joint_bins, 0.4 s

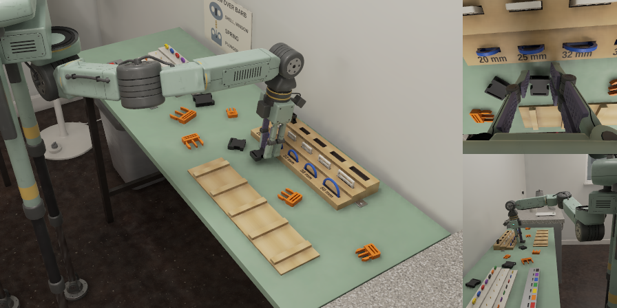R joints 63 108 -99 84 -70 92 4, 728 -221 37, -15 -4 -99, 23 -97 0, 33. Torso joints 582. Base. Camera 335 -1340 901, 20 77 -60, 97 -25 0

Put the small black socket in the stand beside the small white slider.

163 130 158 162 121 82 134 54 128 128 128 128
